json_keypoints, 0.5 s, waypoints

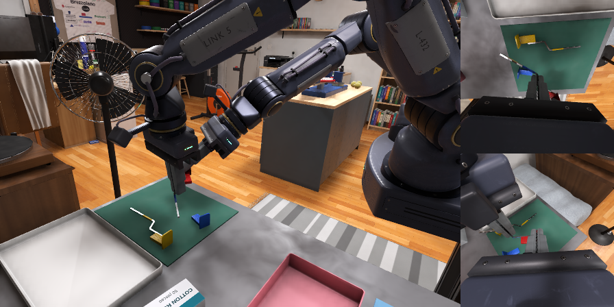R 509 438 100, 52 56 -64, 74 -68 0, 1. L 475 501 86, -1 -15 -99, 97 -24 3, 2. Camera 155 846 356, 47 -79 -39, -85 -52 4
{"right": {"points": [446.7, 370.9, 177.6, 501.4, 445.5, 100.4, 517.0, 431.1, 100.5]}, "left": {"points": [476.3, 518.5, 204.4, 485.7, 497.9, 86.1, 464.4, 503.2, 85.5]}}

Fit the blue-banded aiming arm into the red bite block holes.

{"right": {"points": [449.2, 372.7, 176.9, 505.5, 447.3, 100.9, 520.1, 433.6, 101.0]}, "left": {"points": [478.5, 519.2, 206.2, 489.3, 501.1, 87.7, 469.6, 506.1, 86.8]}}
